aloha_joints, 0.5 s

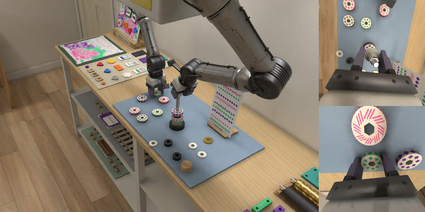R joints -43 34 -52 80 -31 -33 -13, -168 -270 824, 0 0 -100, 99 12 0, 51. L joints -34 30 -73 113 -15 -47 -19, -106 3 996, -4 -51 -86, -100 7 0, 35. Torso joints 758. Camera 592 902 1737, -45 -68 -58, -83 55 0
[-0.588, 0.528, -1.271, 1.976, -0.258, -0.821, -0.332, 0.38, -0.750, 0.596, -0.899, 1.389, -0.541, -0.569, -0.219, 0.54, 0.758]

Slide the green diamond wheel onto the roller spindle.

[-0.448, 0.563, -1.338, 1.727, -0.085, -0.323, -0.336, 0.34, -0.827, 0.669, -0.921, 1.655, -0.505, -0.748, -0.289, 0.52, 0.758]
